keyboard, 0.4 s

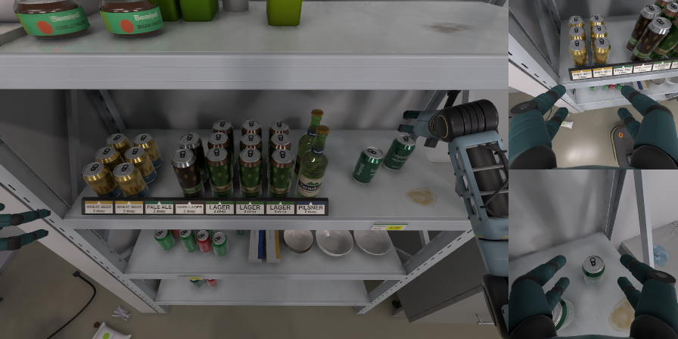R 464 353 516, 35 56 75, 91 0 -42, 73, tips 18 -45 131, 19 45 131, -19 45 131, -19 -45 131. L -428 349 217, 10 71 70, 99 0 -14, 76, tips 18 46 131, 19 -46 131, -19 -46 131, -19 46 131. Base. Head 0 45. Camera 556, 0 71 71, 100 0 0

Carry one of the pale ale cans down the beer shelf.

R> d15 f46 w31 k5 j3 z4
